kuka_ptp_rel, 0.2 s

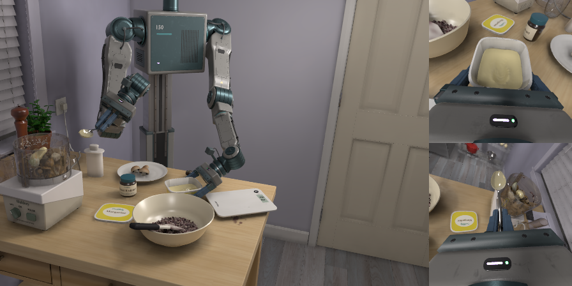R joints 15 13 119 -37 -99 11, 552 -452 275, 39 -74 -54, -60 -65 46, 9. L joints 46 -19 23 48 -69 80, 666 -185 39, -8 -84 -53, -100 10 0, 110. Torso joints 938. Camera 1822 -745 691, -82 47 -34, 48 88 5

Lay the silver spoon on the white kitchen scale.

R: PTP_REL {A1 1.21, A2 -4.96, A3 -1.35, A4 5.22, A5 2.56, A6 -6.25}
R: GRIP(0.0)
L: PTP_REL {A1 -0.14, A2 0.01, A3 0.31, A4 -0.12, A5 -0.13, A6 0.13}
L: GRIP(110.0)
